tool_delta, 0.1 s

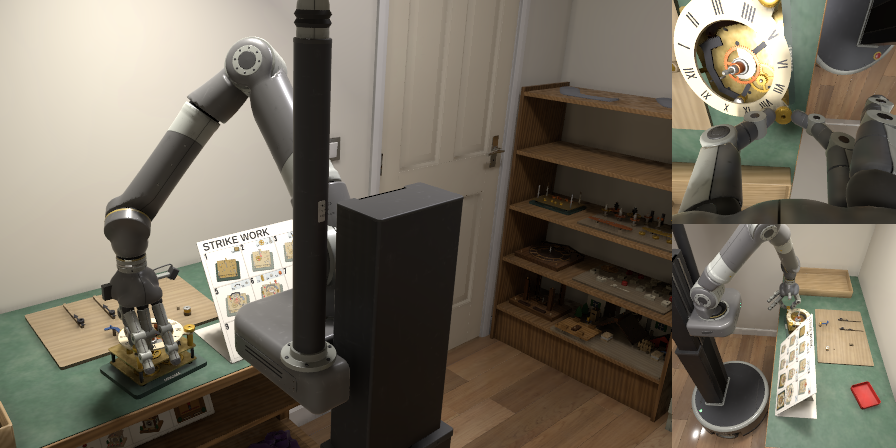R -406 718 1181, -1 100 0, 64 0 -77, 20, tips 0 -24 176, 30 111 168, 0 20 178, -30 121 160. Base. Camera 842, 1 35 94, 100 -3 0

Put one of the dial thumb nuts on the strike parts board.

R500501500500500501485t500508497i500502499m500490496r500500500 B500500500
